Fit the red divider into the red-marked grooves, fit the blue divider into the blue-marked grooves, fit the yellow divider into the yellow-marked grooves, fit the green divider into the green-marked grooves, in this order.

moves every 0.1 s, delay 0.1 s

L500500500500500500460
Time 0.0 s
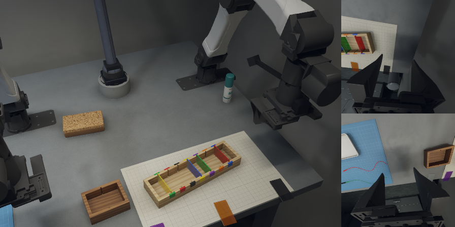C542 R426639346500600502592499538075 L560641403498600501592501540075

L494499497498499500460
L484499492494497500460
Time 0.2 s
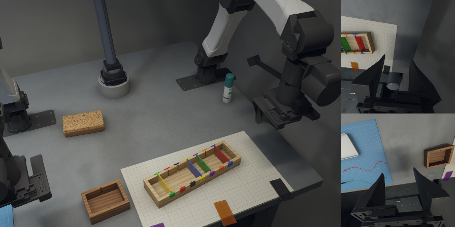C542 R426639346500600502592499538075 L560641403498600501592502539052

L470502484490494499480
L454507475487490498500
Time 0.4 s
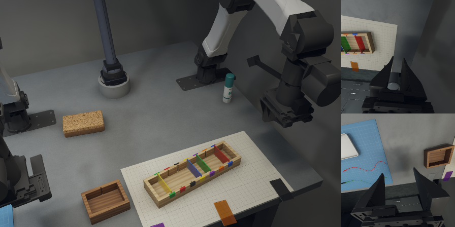C542 R426639346500600502592499538075 L560641403498600500592502540021

L443509467483487496500
L440511460481484494500
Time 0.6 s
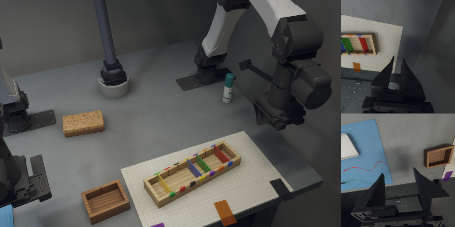C542 R426639346500600502592499538075 L553643401499600497591502542021

L444514459480482493500
L451515461481481493500
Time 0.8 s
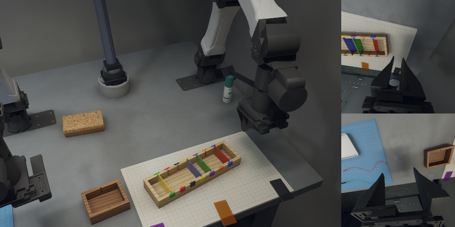C542 R426639346500600502592499538075 L544645397500600491589504545021

L463515467483482493500
L476513473486483494500
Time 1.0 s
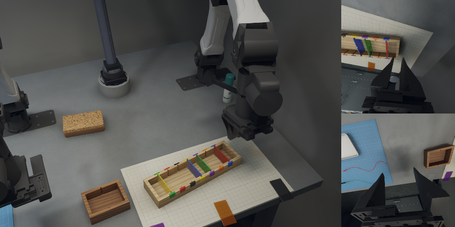C542 R426639346500600502592499538075 L536649393503599485587504550021

L486513481491487495500
L493515488496491496500
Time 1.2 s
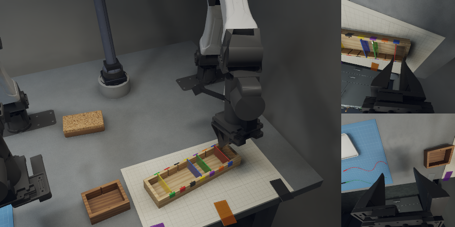C542 R426639346500600502592499538075 L532652390506598481584505555021

L496514493499494498500
L497513498501497499500
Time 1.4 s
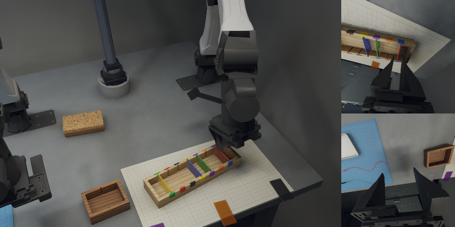C542 R426639346500600502592499538075 L531652388508597479581505558021

hold
L498512502
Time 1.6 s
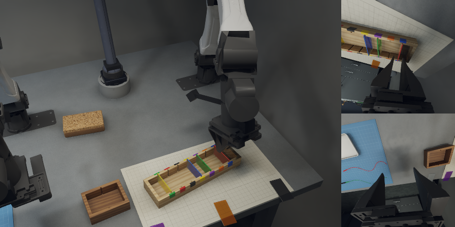C542 R426639346500600502592499538075 L531652387509597478581506559021

hold
hold
L497514502504500501500
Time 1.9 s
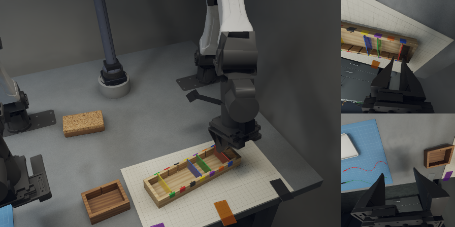C542 R426639346500600502592499538075 L531653387509597478581506559021

L497518503506500503500
L496523504507500503500
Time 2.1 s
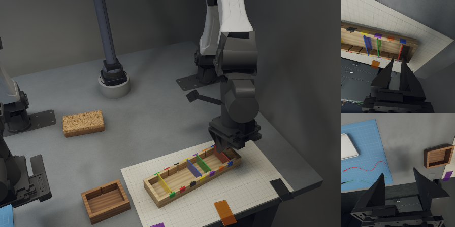C542 R426639346500600502592499538075 L531653387509597479581506559021

L496527505508500503500
L496525505508500502500
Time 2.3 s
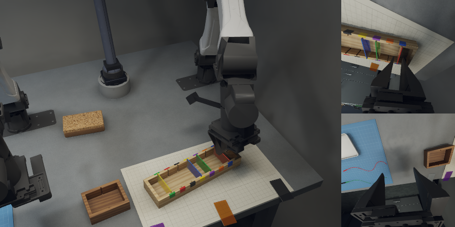C542 R426639346500600502592499538075 L530656388508598482581504559021

L498521504
L498516503505500501500
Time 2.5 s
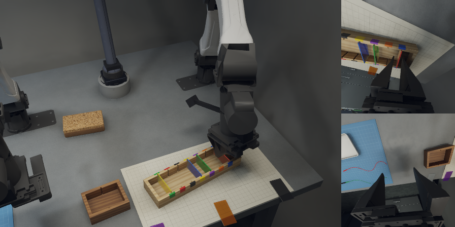C542 R426639346500600502592499538075 L530658388508599485581503559021

hold
hold
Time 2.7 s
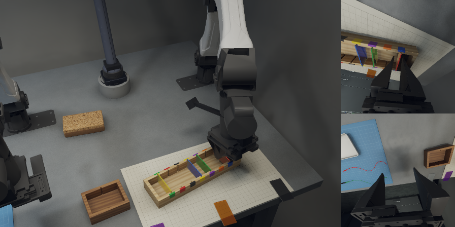C542 R426639346500600502592499538075 L530660389508599486581502559021

hold
L499507501502500501480
hold
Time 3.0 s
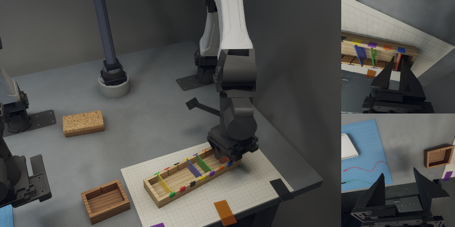C542 R426639346500600502592499538075 L530660389508599487581502559021

hold
L498507501
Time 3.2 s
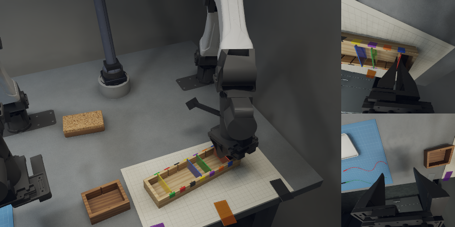C542 R426639346500600502592499538075 L530660389508599487581502559002

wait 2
L499496502500500500500
L500485503497500500500
L500477502496500500500
L500471502494500500500
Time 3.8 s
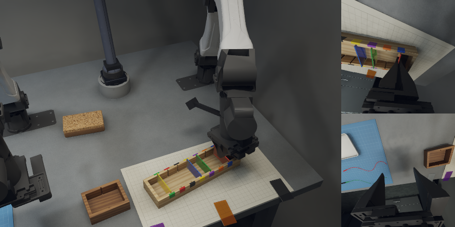C542 R426639346500600502592499538075 L530660389507599487581502559001

L500465501492500500500
L500464500491500499500
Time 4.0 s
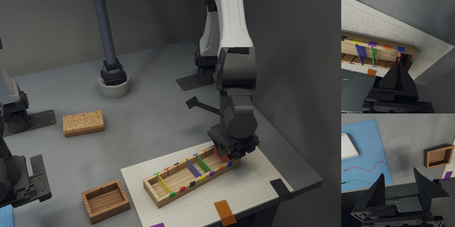C542 R426639346500600502592499538075 L530658389508599485581503559001

L494473494493499499500
L485483488495499498500
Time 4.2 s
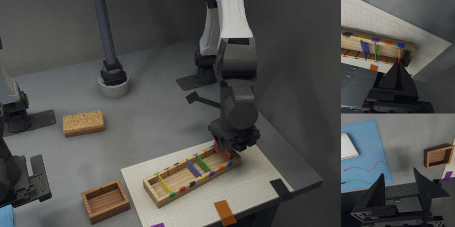C542 R426639346500600502592499538075 L530654389508598482581505559001

L469491479
L451495469
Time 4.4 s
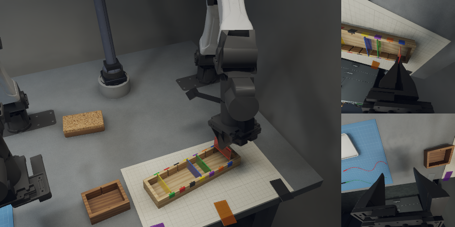C542 R426639346500600502592499538075 L530652388508597479581506559001

L439500463
L435505464
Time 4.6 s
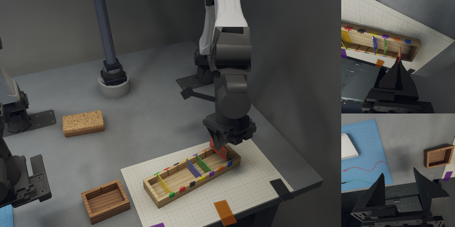C542 R426639346500600502592499538075 L525649385508597476581507558001

L441507470
L451505475503495499500
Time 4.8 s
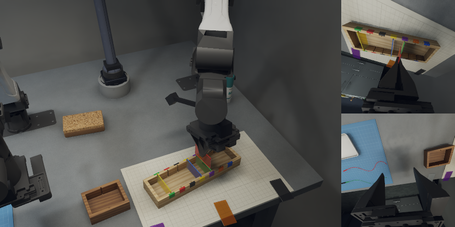C542 R426639346500600502592499538075 L515649378507596474582509556001

L466504481
L479506489
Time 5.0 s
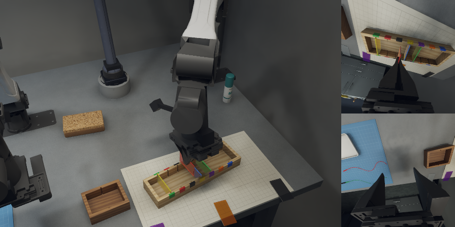C542 R426639346500600502592499538075 L506650373507596474582509556001

L489509497505496498500
L494511502
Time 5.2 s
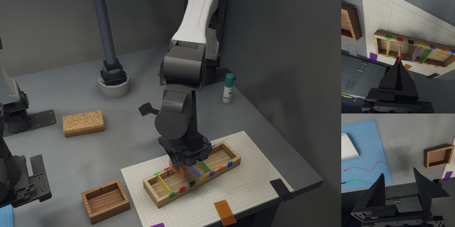C542 R426639346500600502592499538075 L501649370507596474582510557001

L497513503505498498500
L498513503
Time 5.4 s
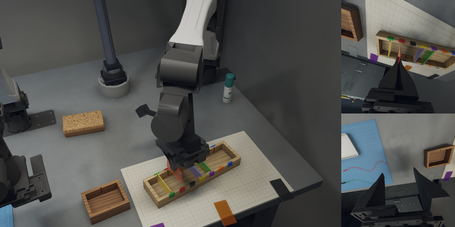C542 R426639346500600502592499538075 L500650370507597476581509558001

L498511502503500499500
hold
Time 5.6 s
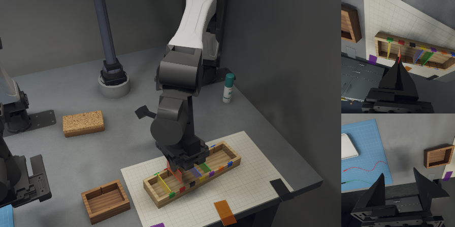C542 R426639346500600502592499538075 L500651370507597477581508559001

hold
L497511499501500499500
L497512496500500500500
L498513496
L499515497501500500500
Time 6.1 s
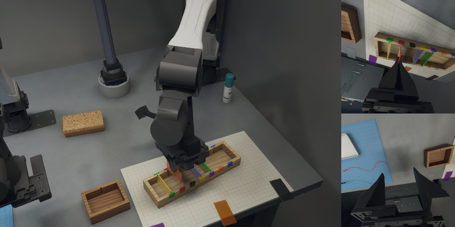C542 R426639346500600502592499538075 L500651370507597477581508559001

L500518502504500499500
L501520508507500498500
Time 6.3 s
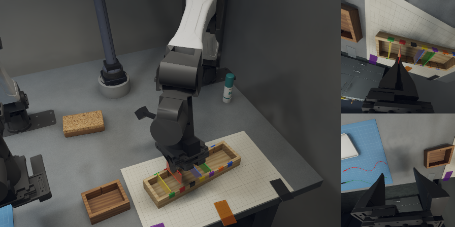C542 R426639346500600502592499538075 L500651370507597476581509559001

L502522512509500498500
L502521513510500498500
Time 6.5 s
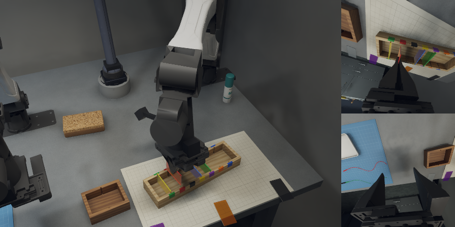C542 R426639346500600502592499538075 L500652369507597476581509559001

L500518513510500499500
L498518512511500500500
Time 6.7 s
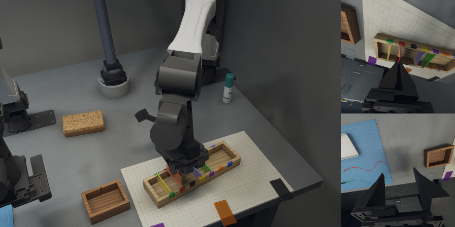C542 R426639346500600502592499538075 L500653370508597478581507559001

L496522511512501501500
L495527511512501501500
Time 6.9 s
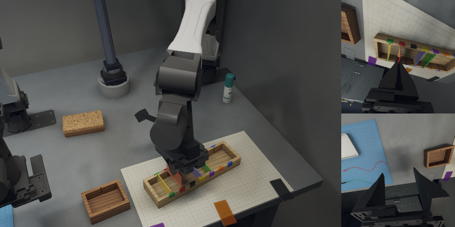C542 R426639346500600502592499538075 L500653370507597478581507559001

L495532512513501501500
L496536513513501501500
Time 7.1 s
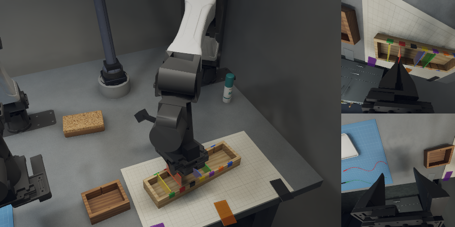C542 R426639346500600502592499538075 L500653370508598480581506559001

L496537512
L496537511511500501500
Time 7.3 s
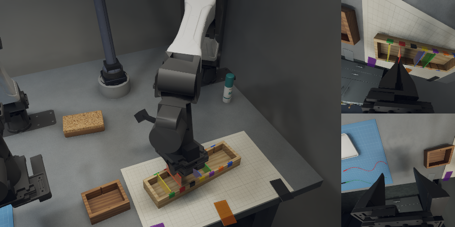C542 R426639346500600502592499538075 L500653370508598480581506559001

hold
hold
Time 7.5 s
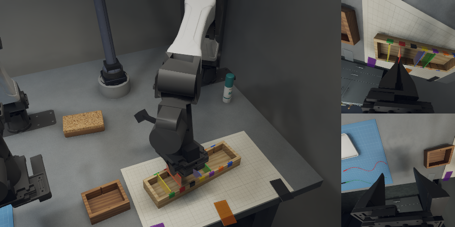C542 R426639346500600502592499538075 L500654370507598481581505559001

L498505505502500501500
L499478501495500501500
L500474500493502500500
L501477500492503499500
L501480500
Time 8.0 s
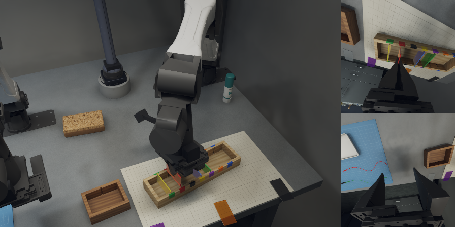C542 R426639346500600502592499538075 L500653370507598481581506559001

L500487500494504498500
L500503500498503497500
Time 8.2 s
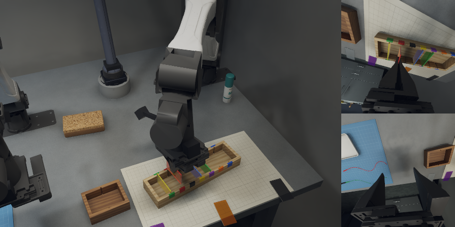C542 R426639346500600502592499538075 L500650370507597478581507558001

L500517501502503497500
L499518502503502498500
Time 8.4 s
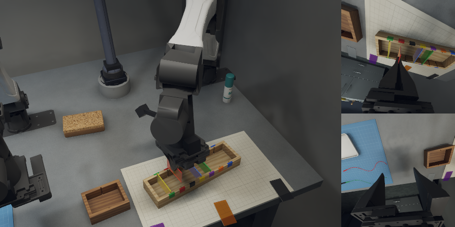C542 R426639346500600502592499538075 L501650370507597477581508558001

L499516502504501499500
hold
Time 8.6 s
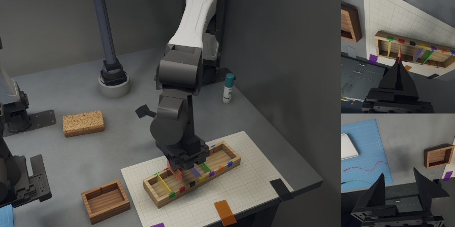C542 R426639346500600502592499538075 L501650370508597477581507558001

hold
hold
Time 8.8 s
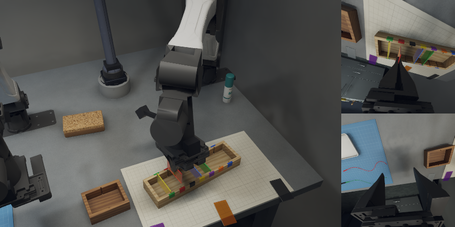C542 R426639346500600502592499538075 L501651370508597478581507558001

hold
L497510499502500501500
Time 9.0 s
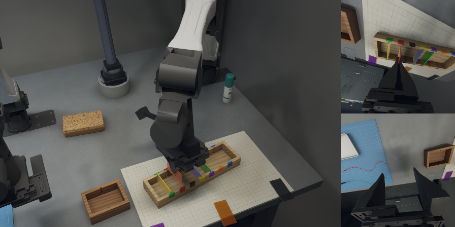C542 R426639346500600502592499538075 L501652370508597478581506558001

L495510498501500502500
L495511498
L495513498502500502500
L497516502504500501500
L498519506507500500500
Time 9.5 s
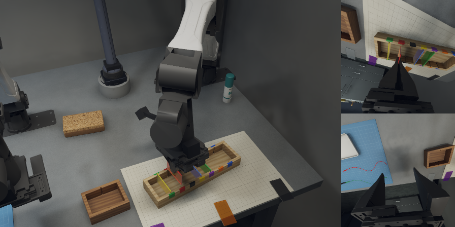C542 R426639346500600502592499538075 L500652370507597478581507558001

L500520508508500499500
L501519510509500498500
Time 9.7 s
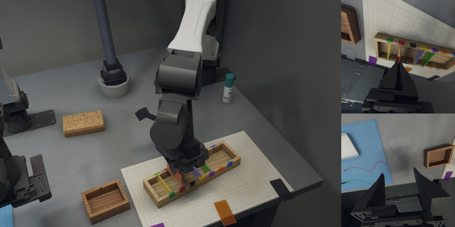C542 R426639346500600502592499538075 L500652370507597479581507558001

L502516507508498500500
L502513503507497501500
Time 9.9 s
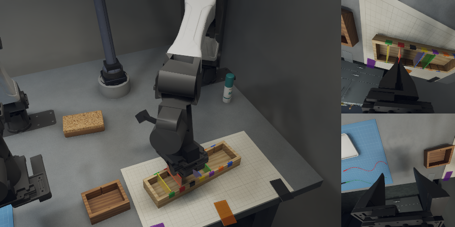C542 R426639346500600502592499538075 L500655371508598481581505558001

L501514500506496502500
L499517499506496503500
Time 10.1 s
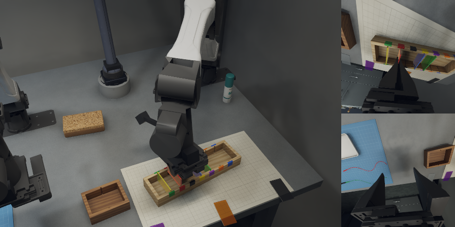C542 R426639346500600502592499538075 L501656371508598483581503558001

L499520501507497503500
L499522502507497502500
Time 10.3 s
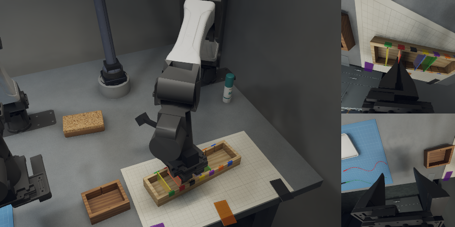C542 R426639346500600502592499538075 L501657371508598485581502559001

L499520501
L499515501504499501500
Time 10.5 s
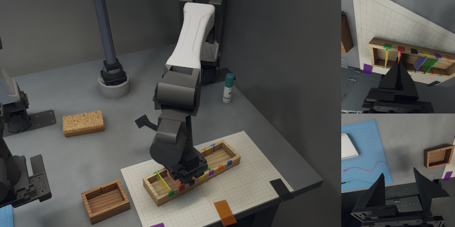C542 R426639346500600502592499538075 L501659371508599487581502559001

hold
hold
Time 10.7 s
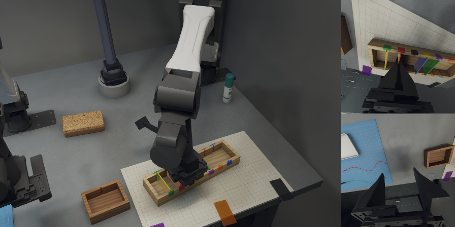C542 R426639346500600502592499538075 L501660371508599488581501559001

L499499499500499501519
L499486497497500501500
L499479496495500501500
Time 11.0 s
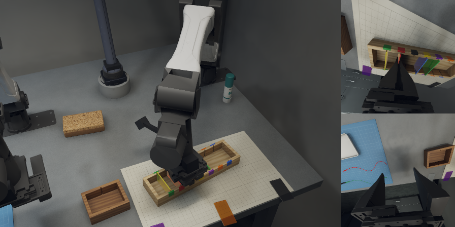C542 R426639346500600502592499538075 L501660371508599488581501559003

L498473496493500501500
L498467495491500502500
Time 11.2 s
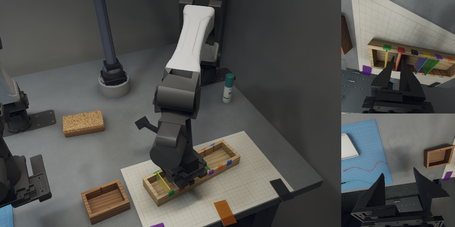C542 R426639346500600502592499538075 L501660371508599487581501559020

L500462495490500502500
L507463499490500503500
